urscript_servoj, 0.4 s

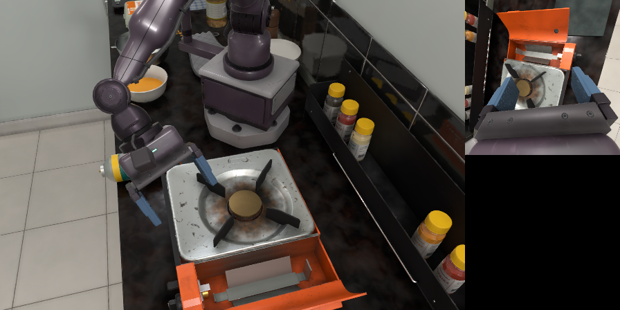R joints -15 37 -19 95 62 62 -98, 459 130 1142, 9 65 -75, 88 -40 -24, 94. Camera 730 381 1603, -60 -35 -71, -51 86 0
servoj([-0.2641, 0.6435, -0.3236, 1.6554, 1.0890, 1.0831, -1.7036])
rq_move(0)

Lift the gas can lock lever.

servoj([-0.1280, 0.8851, -0.3031, 1.4170, 1.2284, 1.2475, -1.2070])
